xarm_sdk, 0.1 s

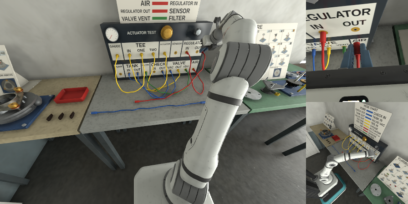R 686 -292 1056, 69 -1 -72, -1 -100 1, 12. Base. Camera 5 139 1278, 72 -10 -69, -14 -99 0
arm.set_servo_cartesian([686.4, -291.9, 1056.3, 179.2, -43.6, 0.2])
arm.set_gripper_position(95)
base.move(0.0, 0.0, 0.0)

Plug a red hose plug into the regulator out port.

arm.set_servo_cartesian([702.5, -291.4, 1053.0, 179.8, -44.2, 0.1])
arm.set_gripper_position(0)
